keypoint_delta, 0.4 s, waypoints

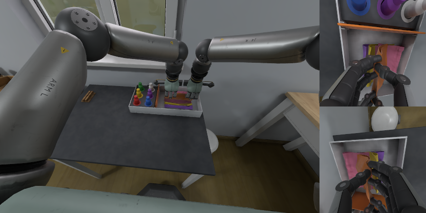R 185 463 497, 2 98 20, -7 20 -98, 0, tips 0 -13 143, 23 -1 143, 0 3 147, -23 -8 143. L 66 463 505, 2 98 21, 9 -21 97, 0, tips 0 13 142, 23 10 142, 0 -3 146, -23 8 143. Base. Head 5 48. Camera 569, 0 75 67, 100 0 0

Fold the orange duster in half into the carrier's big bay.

R497504481502502493501501493t500514494i500500500m500486494r500498499 L497504485501503491501501491t500489495i500499500m500511495r500502499 B500500500
